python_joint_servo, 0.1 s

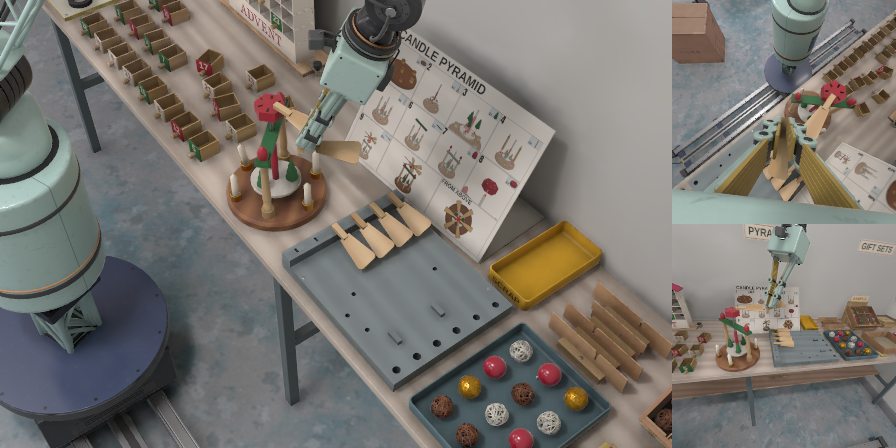R joints 71 30 91 -1 83 -3, 232 -618 265, -15 39 -91, 93 37 1, 10. Torso joints 19. Base. Camera -647 -1267 1281, 54 37 -75, 56 -83 -1
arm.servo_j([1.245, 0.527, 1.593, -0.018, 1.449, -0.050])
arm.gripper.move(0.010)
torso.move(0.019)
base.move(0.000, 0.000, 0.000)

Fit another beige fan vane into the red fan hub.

arm.servo_j([1.129, 0.470, 1.618, -0.101, 1.488, -0.215])
arm.gripper.move(0.000)
